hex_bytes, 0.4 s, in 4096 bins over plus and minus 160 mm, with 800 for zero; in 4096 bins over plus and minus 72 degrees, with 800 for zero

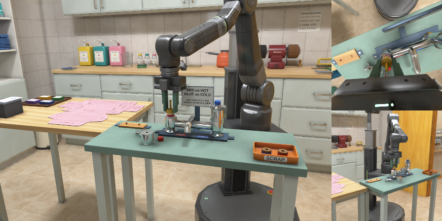R 11 258 939, 0 100 0, 84 0 -54, 30. Camera 1175, -1 27 96, 100 3 0

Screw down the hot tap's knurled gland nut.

8037FD8028058008049B2
